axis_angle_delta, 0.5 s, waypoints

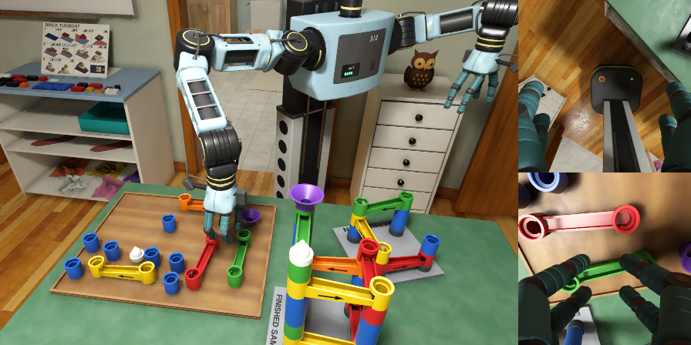R 326 -588 108, 0 1 -100, -62 79 1, 27, tips 18 -21 131, 19 22 131, -19 23 131, -19 -21 131. L 423 102 305, 0 0 -100, 0 -100 0, 112, tips 19 66 131, 19 -66 131, -19 -66 131, -19 66 131. Base. Camera 867 -847 661, -70 45 -55, 54 84 1

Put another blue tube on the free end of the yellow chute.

right position: -3.9 -11.1 -3.7; rotation: -0.04 0.00 1.00 17.7; gripper: 2.7; thumb: 0.0 -0.1 0.0; index: 0.0 -0.1 0.0; middle: 0.0 -0.1 0.0; ring: 0.0 0.0 0.0
left position: 0.0 0.0 0.0
base: 0.0 0.0 0.0
